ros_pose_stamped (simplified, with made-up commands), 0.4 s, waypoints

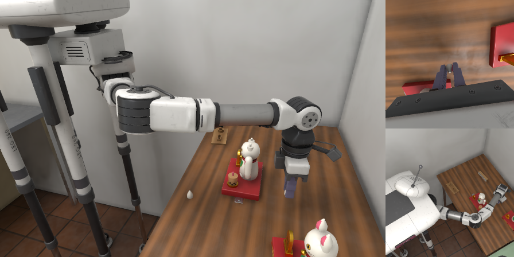R 801 -196 64, 1 -1 -100, 3 -100 1, 17. Base. Camera 677 -744 531, -21 86 -47, 98 21 -4
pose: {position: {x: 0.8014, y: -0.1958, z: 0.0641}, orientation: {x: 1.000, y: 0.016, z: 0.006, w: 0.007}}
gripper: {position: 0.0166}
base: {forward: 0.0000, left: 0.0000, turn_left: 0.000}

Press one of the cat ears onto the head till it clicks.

pose: {position: {x: 0.7540, y: -0.1439, z: 0.1629}, orientation: {x: 0.931, y: -0.365, z: 0.004, w: 0.001}}
gripper: {position: 0.0005}
base: {forward: 0.0001, left: 0.0000, turn_left: 0.000}
